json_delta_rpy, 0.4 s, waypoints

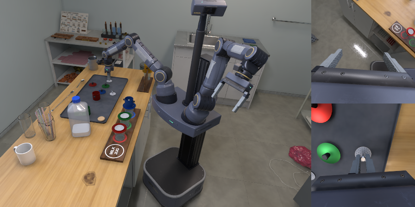R 244 -709 39, 0 0 -100, -62 -79 0, 13. L 273 457 470, 56 -4 -83, -8 -100 0, 110. Base. Camera 1010 888 992, -52 -63 -57, -80 60 6

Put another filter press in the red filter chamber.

{"right": {"position": {"x": 0.6, "y": 0.0, "z": 11.3}, "rotation": {"roll": 0.1, "pitch": 0.0, "yaw": 0.0}, "grip": 0.09}, "left": {"position": {"x": 0.0, "y": -0.1, "z": 0.1}}}
